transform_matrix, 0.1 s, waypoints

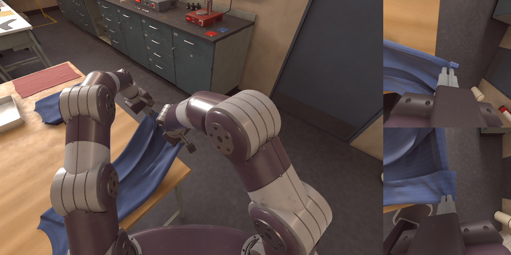R 466 45 1006, 38 -8 -92, 67 -66 34, 2. L 613 196 1010, 25 -23 -94, 66 -67 34, 4. Base. Head 0 48. Camera 22 1 1571, 67 0 -74, 0 -100 0
right matrix: 0.636 0.670 0.384 0.466 0.745 -0.662 -0.079 0.045 0.201 0.336 -0.920 1.006; gripper: 0.002
left matrix: 0.709 0.661 0.246 0.613 0.705 -0.669 -0.235 0.196 0.009 0.340 -0.940 1.010; gripper: 0.004
base: 0.000 0.000 0.000
head: 0.001 0.838

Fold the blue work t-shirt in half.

right matrix: 0.628 0.656 0.419 0.470 0.747 -0.659 -0.088 0.043 0.218 0.368 -0.904 1.024; gripper: 0.000
left matrix: 0.708 0.652 0.271 0.617 0.706 -0.660 -0.258 0.194 0.010 0.374 -0.927 1.028; gripper: 0.000
base: 0.000 0.000 -0.001
head: 0.006 0.838
